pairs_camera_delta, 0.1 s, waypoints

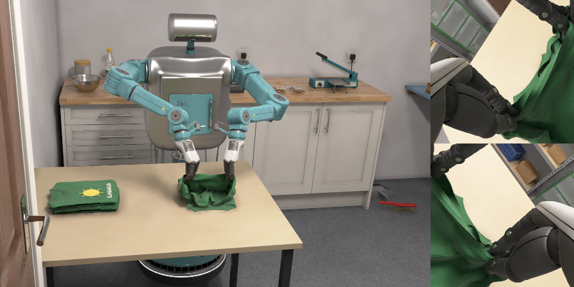R -93 122 1810, -10 89 44, 46 44 -78, 0, tips 16 37 125, 25 48 125, 3 46 125. L 51 120 1835, -3 89 45, 16 -44 88, 0, tips 13 -38 125, 21 -47 124, 3 -48 125. Base. Camera 856, 5 -94 -35

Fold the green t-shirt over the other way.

R: position x=+2 y=-38 z=+12 rotation rx=-3.6 ry=-0.5 rz=-1.9 grip=+1 thumb thumb_x=+1 thumb_y=+22 thumb_z=-8 index index_x=-5 index_y=-12 index_z=-5 middle middle_x=+2 middle_y=-6 middle_z=-3 | L: position x=-8 y=-39 z=+11 rotation rx=+0.7 ry=+0.2 rz=+0.1 thumb thumb_x=+4 thumb_y=-22 thumb_z=-8 index index_x=-1 index_y=+11 index_z=-4 middle middle_x=+1 middle_y=+5 middle_z=-3 | base forward=+0 left=+0 turn_left=+0.0
